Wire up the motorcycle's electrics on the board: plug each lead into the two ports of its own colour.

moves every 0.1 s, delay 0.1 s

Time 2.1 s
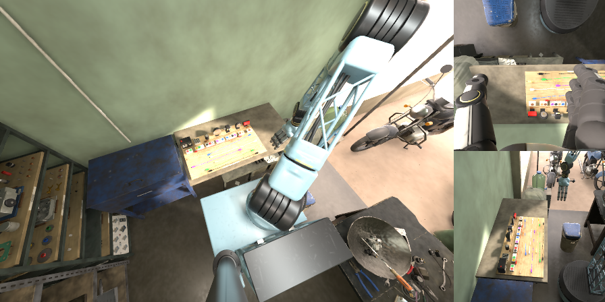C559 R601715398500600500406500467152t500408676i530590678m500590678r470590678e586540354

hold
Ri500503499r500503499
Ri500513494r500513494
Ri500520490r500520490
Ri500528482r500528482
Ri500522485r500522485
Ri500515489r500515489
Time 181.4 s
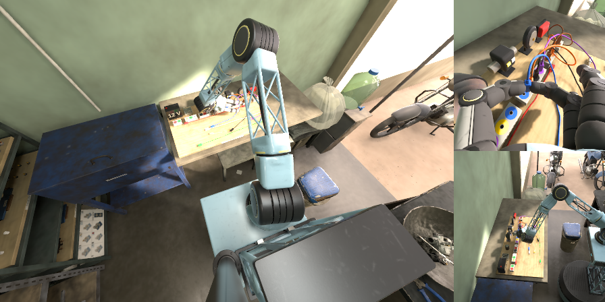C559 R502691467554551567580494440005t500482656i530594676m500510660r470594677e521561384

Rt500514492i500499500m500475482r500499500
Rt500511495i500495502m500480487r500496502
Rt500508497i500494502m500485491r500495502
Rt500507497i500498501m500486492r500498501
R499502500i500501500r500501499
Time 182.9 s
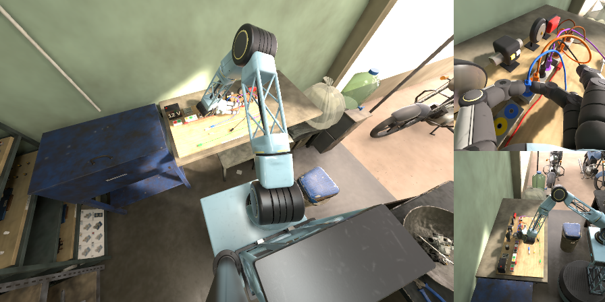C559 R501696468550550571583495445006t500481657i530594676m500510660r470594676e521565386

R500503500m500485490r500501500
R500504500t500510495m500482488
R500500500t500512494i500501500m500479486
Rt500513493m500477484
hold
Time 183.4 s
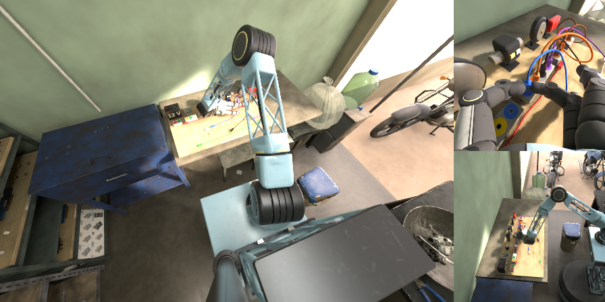C559 R501697468550550571583495445006t500481657i530594676m500510660r470595676e521565386

hold
Ri500499500
hold
Ri500499500r500499500
R500501500t500509496i500495502m500482489r500495502
R500503500t500506497i500497502m500486492r500496502
R500505500i500499501m500486491r500499501
R500507500t500510496i500502499m500481489r500502499
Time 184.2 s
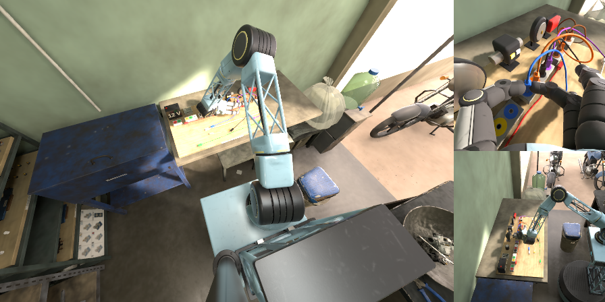C559 R501697468550550571583495445006t500481657i530591677m500510660r470591677e521566386

R500508500t500513494m500478486
R500509500t500514493i500502499m500476484r500502499
R500510500t500516492m500473482
R500510501t500517491m500470479
R500510501
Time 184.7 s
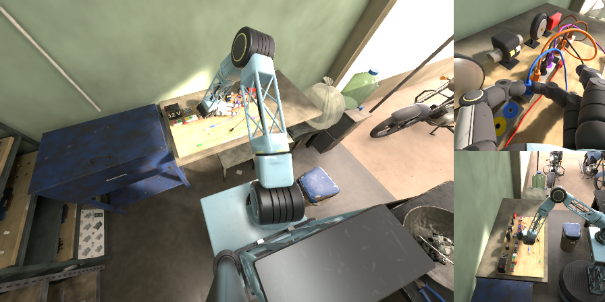C559 R501699468550550571583495445005t500482656i530594677m500511660r470594677e520567387

R500512501
R500514501t500517491
R500516501
R500501501500500500500
R500501501
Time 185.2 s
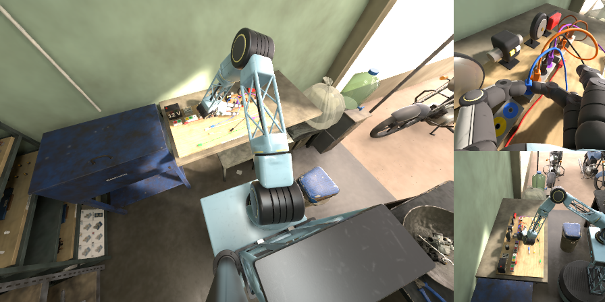C559 R501699469550549571583495445005t500482656i530594676m500511660r470594676e520568388

hold
R500502501500500500500
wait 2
R500501501
R500500501i500501500r500501500
Rt500513494i500508496m500477485r500508496
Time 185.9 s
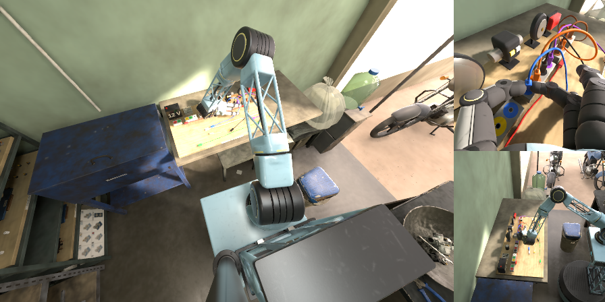C559 R501699468550550571583495445005t500483656i530594676m500511660r470594677e520567387

Rt500504498i500517491m500494494r500517491
Rt500498501i500522486m500506499r500522486
Rt500497501i500520486m500508499r500520486
Rt500496502i500515488m500507500r500515488
Rt500496502i500509493r500509493
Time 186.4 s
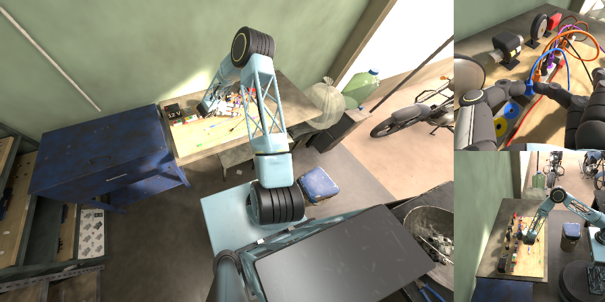C559 R501699468550550571583495445013t500481657i530617662m500517660r470617663e520567387

Rt500498501m500501501
R500500499i500503498r500503498
R500497498t500501500m500499500
R499494498t500499500m500501500
R498488496
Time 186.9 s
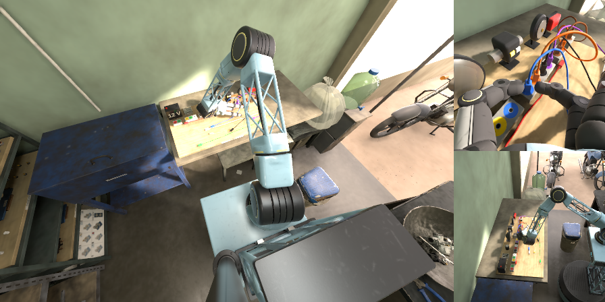C559 R501698468550550571583495445017t500479658i530625656m500519660r470625656e520566386

R497483494499500501500
R495477491496502505500t500499500m500501500
R494475488493503510500
R491476483489505515500
R487479476486507519500
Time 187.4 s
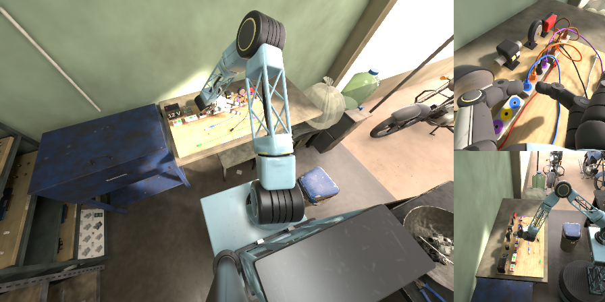C559 R499688463546560566582499443020t500478658i530625656m500520660r470625656e524556381

R481485467484509522500e535473482
R477491459482511524500e536481486
R475498455481512523500e534489491
R473504454480512522500e533499497
R475509457479512521500e535509504
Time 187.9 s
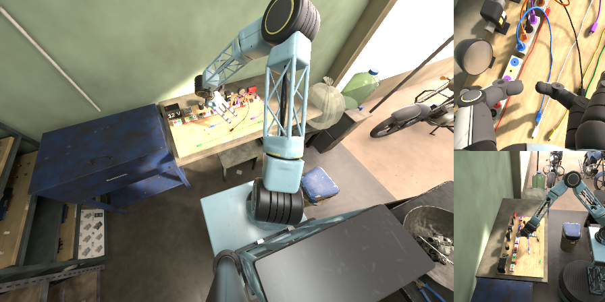C559 R486683441525590536566510426020t500478658i530625656m500521660r470625657e540544372

R479512462479512520500e538518510
R485512472480512517500
R489511481482510515500
R493508489487507511500
R498505494492504507500
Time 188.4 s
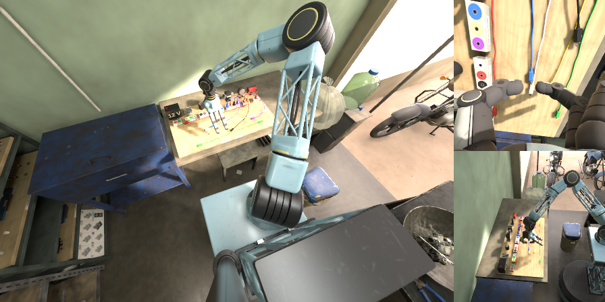C559 R477689424499600501547501412020t500478658i530625656m500521660r470625657e558552376

R499503498496502504500
hold
R500500500499500500500
hold
hold
